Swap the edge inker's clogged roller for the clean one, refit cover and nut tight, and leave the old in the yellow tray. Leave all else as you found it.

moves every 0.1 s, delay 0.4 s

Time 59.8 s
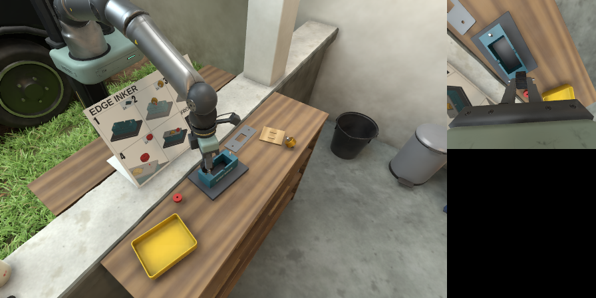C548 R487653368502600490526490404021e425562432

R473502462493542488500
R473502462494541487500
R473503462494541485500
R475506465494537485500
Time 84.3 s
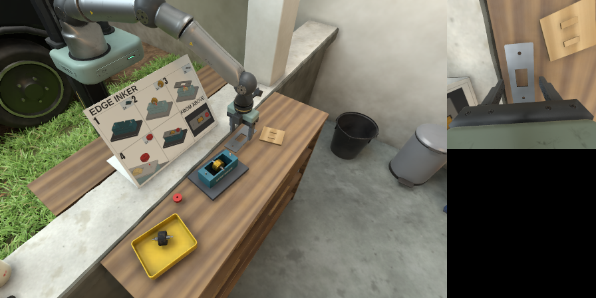C548 R518678425500600500580500440072e446573456

hold
R500500500500500500460
R500500500500500500460
R500500500500500500460
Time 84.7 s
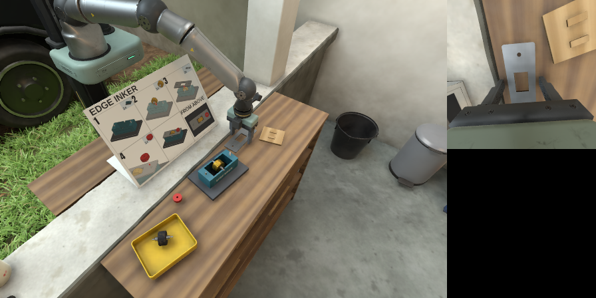C548 R518682425500600500580500440072e446577455

R500500500500500500490
R500498500500500500490
R500489500500500500490
R500478500
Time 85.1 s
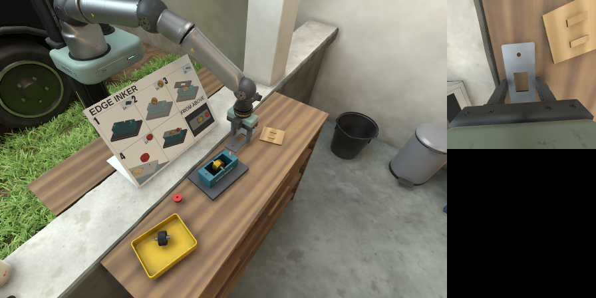C548 R518682425500600500580500440057e446577455

R500466500e497474504
R499459498e496470505
R496458490500501500500e492472499
R490465478500502500500
R484480466501503500500
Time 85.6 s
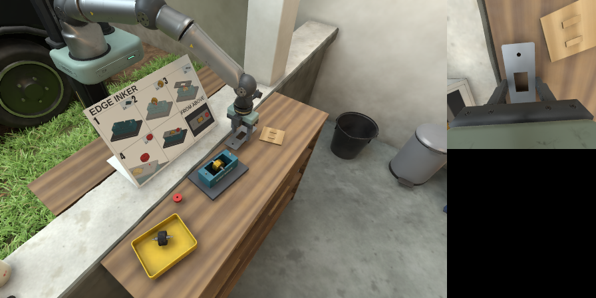C548 R518677425500600500580500440057e446573455

R480492459500504500500
R478499455500504501500
R478499454500504500500
R478500454500504500500
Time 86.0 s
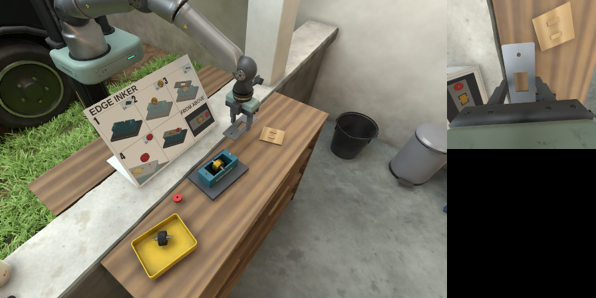C548 R517662422500600500579500439057e442561455

R479499455500503500500
R481501459500503500500
R483504465499503500500
R489509478
